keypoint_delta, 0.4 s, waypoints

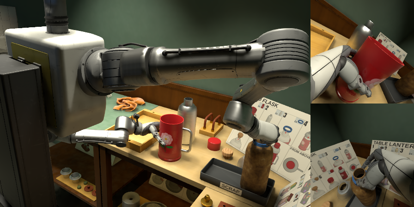R 423 501 907, 20 73 65, 96 0 -30, 22, tips 14 24 134, 16 77 135, 7 48 68, -12 47 60. L 93 651 1158, 82 34 -46, -49 0 -87, 104, tips 9 12 132, 25 -111 134, 7 -110 136, -11 -109 132. Base. Camera 752, 1 38 92, 100 -3 0

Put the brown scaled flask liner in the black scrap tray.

R501502500512500496484500504t502543482i507456480m500499501r500499500 L500500500506500511493500490t498459500i498539503m498520500r501508501 B500500500
